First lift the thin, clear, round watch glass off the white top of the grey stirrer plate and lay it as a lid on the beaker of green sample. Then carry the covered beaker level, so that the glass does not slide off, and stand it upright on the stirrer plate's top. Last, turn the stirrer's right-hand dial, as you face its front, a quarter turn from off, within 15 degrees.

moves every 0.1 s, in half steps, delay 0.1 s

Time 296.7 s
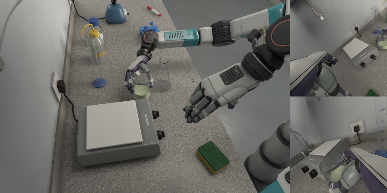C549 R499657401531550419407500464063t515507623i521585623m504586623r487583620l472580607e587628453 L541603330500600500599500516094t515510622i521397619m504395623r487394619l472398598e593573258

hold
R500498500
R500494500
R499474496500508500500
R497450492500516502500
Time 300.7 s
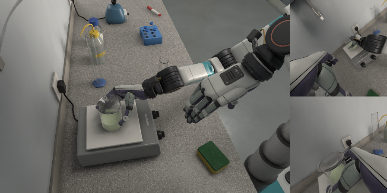C549 R474639353446550432422500562082t515499622i521596621m503596623r487596620l472595602e584640417 L541603330500600500599500516094t515510622i521397619m504395623r487394619l472398598e593573258

R522492525t500503500i500497501m501496500r500497500l500497501
R543486549500502500500t500506500i500493501m501493500r500494500l500494503
R564484556500512500500t500509500i500490502m500490500r500491500l500491503e542528545
R579484550500524500500t500511500i500489501m500489500r500489500e552536525
R592492538500530500500t500510500i500490500m500489500r500489500l501493502e563542504
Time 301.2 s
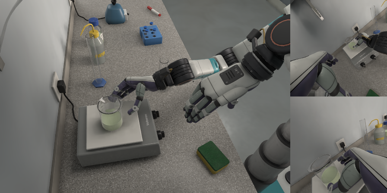C549 R487636364440550438428500569064t515507622i521586623m504586623r487587620l472587605e592646425 L541603330500600500599500516094t515510622i521397619m504395623r487394619l472398598e593573258

R600498525500534502500t500508500i500490500m500489500r500489500l501494502e569544485
R599508519498536502500t500506500i500490500m500489500r500489500l500495502e571542472
R595518515498538500500t500505500i500489500m500489500r500489500l500493501e560532482
R588532510500538500500t500506500i500495500m500495500r500495500l500492501e547522492
R578546508500536502500t500507500i500495500m500496500r500495500l500491501e538516495
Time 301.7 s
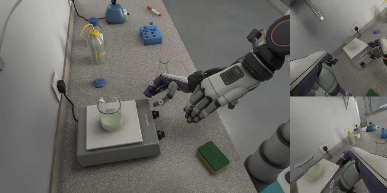C549 R512640371422549461455500589038t516518622i521571623m504570623r487571620l472577607e609655421 L541603330500600500599500516094t515510622i521397619m504395623r487394619l472398598e593573258

R565564505498536502500t499508500i500497500m500498500e533514491
R551574503498536502500t500498500e535514477
R534568499500530500500t500504498i500495499m500497499e530512468
R520552499500522500500t500501500i500499500m500499500e518508471
R508528501500512500500t500502500
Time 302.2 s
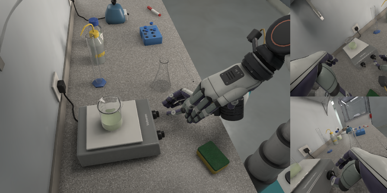C549 R524655372414548483480500598029t515523621i521566623m504567623r487569620l472571608e617658418 L541603330500600500599500516094t515510622i521397619m504395623r487394619l472398598e593573258

R502510500500504500500t500506499i500498500m500499500
Rt501514496i500493499m500497499
Rt500502500i500501500m500501500
R498500498
R484510498
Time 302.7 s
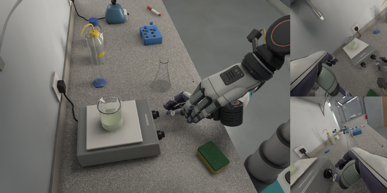C549 R524658372413548486484500599022t515530621i521566623m504567623r487569620l472571608e618659415 L541603330500600500599500516094t515510622i521397619m504395623r487394619l472398598e593573258

R469518496
R463516493
R465512493
R479506497
R494500499
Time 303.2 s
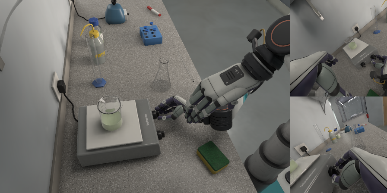C549 R516662371413548486484500599026t515527622i521568623m504568623r487569620l472571608e613657412 L541603330500600500599500516094t515510622i521397619m504395623r487394619l472398598e593573258

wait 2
Rt500501500m500499500r500497500l500498500
Rt500504500m500495500r500494500l500495500
Rr500494500
Rt500504500m500495500r500494500l500495500
Rt500499500m500495500r500494500l500495500
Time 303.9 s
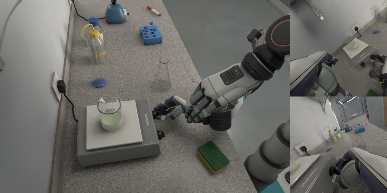C549 R516662371413548486484500599022t515529622i521568623m504564623r487563620l472566608e613657412 L541603330500600500599500516094t515510622i521397619m504395623r487394619l472398598e593573258

Rm500495500r500494500l500495500
Rm500495500r500494500l501495500
Rt500503500i500498500m500500499r500501500l501499500
Rt501509498i500496499m500499499
Rl500501500
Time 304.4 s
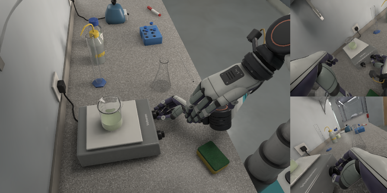C549 R516662371413548486484500599021t515528622i521568623m504560623r487556620l473560608e613657412 L541603330500600500599500516094t515510622i521397619m504395623r487394619l472398598e593573258

R500500500498500498500t501508498i500496499m500498499r500500499l500499500
R498500502483502496500r500499500
R498500502471506496500i500496500m500499500e505502495
R498500502465506495500m500499500
R498500502463506495500t502507498i500495500m500498500
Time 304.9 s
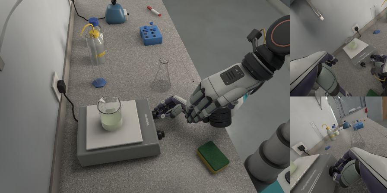C549 R516662371414547481486514598014t515534621i521567623m504559622r487558620l473560608e615658411 L541603330500600500599500516094t515510622i521397619m504395623r487394619l472398598e593573258

R499500504463506493500t502508498i500494499m500497499r500499500l500499500
R498500502465506493500i500494499r500498500l500498500
R498500502465506495500t501509497m500497499e509502495
R498502502463506495500t502509497
R498502502463506495500
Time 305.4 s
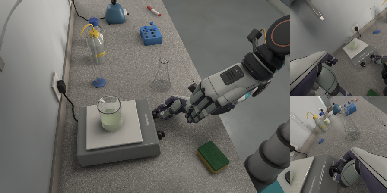C549 R516662372415544470493548588014t514534621i521566623m504559622r487556620l473558608e618659409 L541603330500600500599500516094t515510622i521397619m504395623r487394619l472398598e593573258

R498502502465504495500
R498502502465504493500t502510497i499493499
R498502502463506493500e507502493
R498502502463506495500
R498502502465506495500
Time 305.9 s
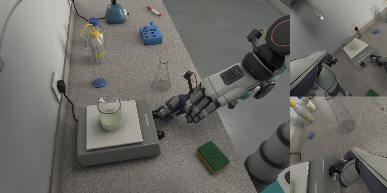C549 R516662372416536460501575566013t515534622i521565623m504558623r487556620l473558608e622660407 L541603330500600500599500516094t515510622i521397619m504395623r487394619l472398598e593573258

R498502500465506493500
R498502500463506493500t502512496i500493499m500496499e507500495
R498502500463504495500t502513495e501502520
R498502500465504495500t502514494i500492498e499502524
R496504503465506495500t502515494m501495498
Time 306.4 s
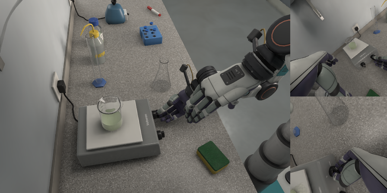C549 R516662372415526454508592537011t515534621i520561622m504558623r487556620l473558608e624660408 L541603330500600500599500516094t515510622i521397619m504395623r487394619l472398598e593573258

R498504500463506493500t502516494i500495499
R498504500463506493500
R498504500467504494500e510502497
R498504500479502497500
hold
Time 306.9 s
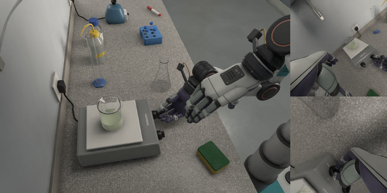C549 R516662372414516452514599507010t515535621i520561622m504558623r487556620l473558608e626661406 L541603330500600500599500516094t515510622i521397619m504395623r487394619l472398598e593573258

hold
hold
Rt501508497i500501500m500501499r500506500l499506501
Rt500492500i501512501m500511500r500514500l499514500
Rt500482501i501517501m500516501r500518500l498520499
Rt500479500m500519500r500519500l500514499
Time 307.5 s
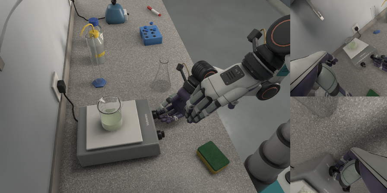C549 R516662372414515451515599504023t515529621i521566623m504567623r487568620l471571608e627661406 L541603330500600500599500516094t515510622i521397619m504395623r487394619l472398598e593573258

Rt500485501i501518500l502509499
Rt500494500i500507500l501506499
Ri500503500m500504500
Ri500499500
Rm499504500l500501500
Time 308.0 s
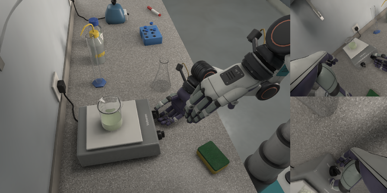C549 R515662372414515451515599504050t515515622i521580623m504579623r487581620l472582606e626661406 L541603330500600500599500516094t515510622i521397619m504395623r487394619l472398598e593573258

hold
Rm499504500
R504500501
R523494503m500504500
R544482508e532504510
R556464509m500501500e533504524
R558448508m500498500e527504521
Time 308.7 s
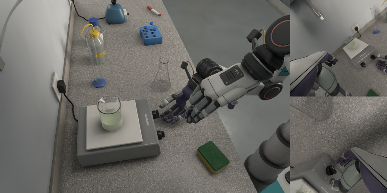C549 R523658373414515451515599504052t515515622i521580623m504583623r487581620l472582606e632661409 L541603330500600500599500516094t515510622i521397619m504395623r487394619l472398598e593573258

R552440509e513502508
R541436507e500500498
R529442504e491500495
R519456504e487498496
R508476501e492500497
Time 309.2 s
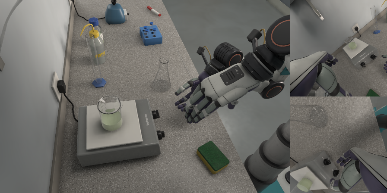C549 R533644375414515451515599504051t515515622i521580623m504581623r487581620l472582606e633661409 L541603330500600500599500516094t515510622i521397619m504395623r487394619l472398598e593573258

R502490500
hold
hold
hold
hold
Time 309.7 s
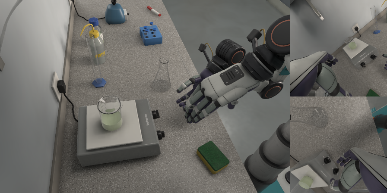C549 R534642375414515451515599504051t515515622i521580623m504581623r487581620l472582606e631661409 L541603330500600500599500516094t515510622i521397619m504395623r487394619l472398598e593573258

hold
hold
hold
hold
hold
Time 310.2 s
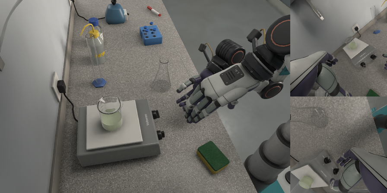C549 R534642375414515451515599504051t515515622i521580623m504581623r487581620l472582606e631661409 L541603330500600500599500516094t515510622i521397619m504395623r487394619l472398598e593573258

done
